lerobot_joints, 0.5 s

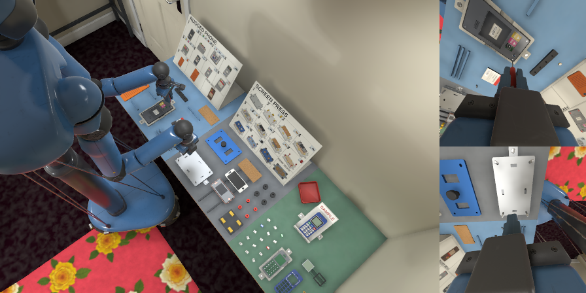R joints 12 -12 125 0 -112 69, 367 -271 135, 0 0 -100, -99 -15 1, 0. L joints -26 7 100 0 -105 141, 462 43 104, 0 0 -100, 90 43 0, 14. Torso joints 792. Base. Camera 151 -775 1407, 25 31 -92, 79 -62 0
{"right_j1.pos": 11.8, "right_j2.pos": -12.4, "right_j3.pos": 125.5, "right_j4.pos": 0.0, "right_j5.pos": -111.9, "right_j6.pos": 69.3, "right_grip.pos": 0, "left_j1.pos": -25.8, "left_j2.pos": 6.8, "left_j3.pos": 99.8, "left_j4.pos": -0.3, "left_j5.pos": -105.4, "left_j6.pos": 141.2, "left_grip.pos": 15, "t1.pos": 792.3, "forward.pos": 0.0, "left.pos": 0.0, "turn_left.pos": 0.0}

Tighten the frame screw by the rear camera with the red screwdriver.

{"right_j1.pos": 11.8, "right_j2.pos": -12.4, "right_j3.pos": 125.5, "right_j4.pos": 0.0, "right_j5.pos": -111.9, "right_j6.pos": 69.3, "right_grip.pos": 0, "left_j1.pos": -26.3, "left_j2.pos": 6.4, "left_j3.pos": 100.3, "left_j4.pos": -0.8, "left_j5.pos": -105.4, "left_j6.pos": 164.3, "left_grip.pos": 1, "t1.pos": 792.3, "forward.pos": 0.0, "left.pos": -0.1, "turn_left.pos": 0.0}
